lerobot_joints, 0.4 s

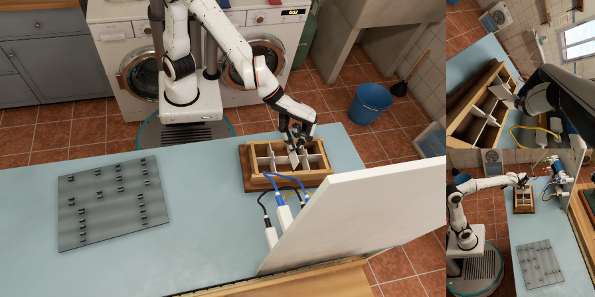R joints -30 -1 106 28 40 -104, 557 364 957, 50 5 -86, 1 100 6, 0, tips 22 58 176, 24 77 178, 9 62 93, -13 58 84, -29 55 79. Torso joints 313. Camera 1043 23 1733, -54 11 -84, 13 99 5
{"j1.pos": -29.5, "j2.pos": -0.7, "j3.pos": 106.2, "j4.pos": 27.8, "j5.pos": 40.4, "j6.pos": -103.8, "grip.pos": 0, "thumb_x.pos": 21.5, "thumb_y.pos": 57.8, "thumb_z.pos": 175.7, "index_x.pos": 23.8, "index_y.pos": 77.2, "index_z.pos": 177.7, "middle_x.pos": 9.1, "middle_y.pos": 61.8, "middle_z.pos": 92.8, "ring_x.pos": -13.5, "ring_y.pos": 57.7, "ring_z.pos": 84.2, "little_x.pos": -28.6, "little_y.pos": 54.7, "little_z.pos": 79.0, "t1.pos": 312.9}

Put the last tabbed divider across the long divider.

{"j1.pos": -28.8, "j2.pos": -1.3, "j3.pos": 108.5, "j4.pos": 33.7, "j5.pos": 37.7, "j6.pos": -105.8, "grip.pos": 0, "thumb_x.pos": 23.5, "thumb_y.pos": 72.8, "thumb_z.pos": 170.2, "index_x.pos": 26.0, "index_y.pos": 62.2, "index_z.pos": 171.9, "middle_x.pos": 9.0, "middle_y.pos": 61.7, "middle_z.pos": 92.6, "ring_x.pos": -13.7, "ring_y.pos": 58.0, "ring_z.pos": 83.3, "little_x.pos": -27.4, "little_y.pos": 54.6, "little_z.pos": 79.5, "t1.pos": 312.9}
